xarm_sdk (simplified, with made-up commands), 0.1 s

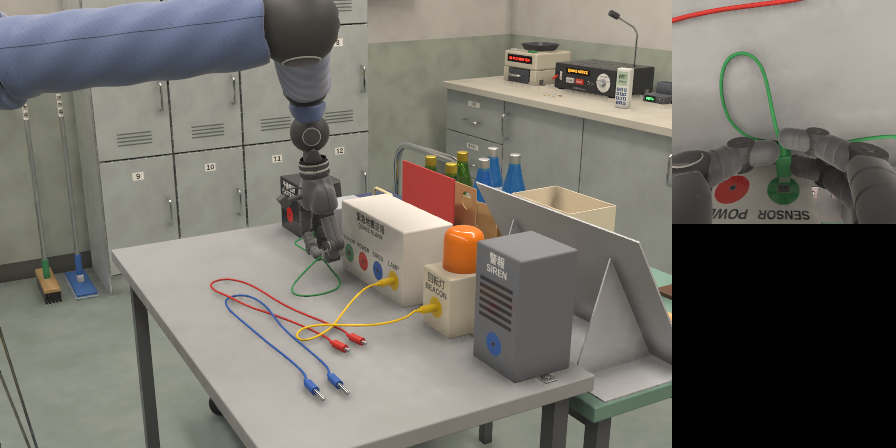R 783 -136 45, 11 0 -99, 5 100 1, 4, tips 0 -16 158, 15 4 160, -15 16 161. Camera 86 -1568 620, 43 85 -30, 89 -46 -2
arm.set_servo_cartesian([783.0, -135.6, 44.6, 179.7, 6.0, 177.1])
arm.set_gripper_position(21)
arm.move_thumb(0.0, -16.1, 158.5)
arm.move_index(15.2, 3.8, 159.8)
arm.move_middle(-15.2, 16.5, 160.6)

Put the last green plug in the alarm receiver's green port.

arm.set_servo_cartesian([791.2, -134.2, 46.1, 179.6, 5.5, 174.1])
arm.set_gripper_position(0)
arm.move_thumb(0.0, 1.1, 147.4)
arm.move_index(15.2, -9.4, 151.4)
arm.move_middle(-15.2, -0.5, 151.6)
